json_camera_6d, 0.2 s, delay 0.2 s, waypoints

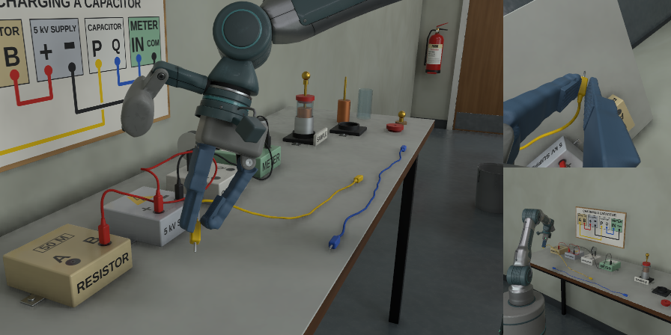R -75 71 643, -26 97 -2, -91 -25 -33, 11. Base. Camera 1237, 1 -95 -31
{"arm": {"position": [-0.075, 0.071, 0.643], "rotation": [0.328, 0.066, -0.942, -0.909, -0.251, -0.334], "gripper": 0.011}, "base": [0.000, 0.000, 0.000]}

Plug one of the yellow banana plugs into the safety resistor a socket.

{"arm": {"position": [-0.125, 0.054, 0.644], "rotation": [0.494, 0.312, -0.812, -0.807, -0.182, -0.561], "gripper": 0.000}, "base": [0.000, 0.000, 0.000]}
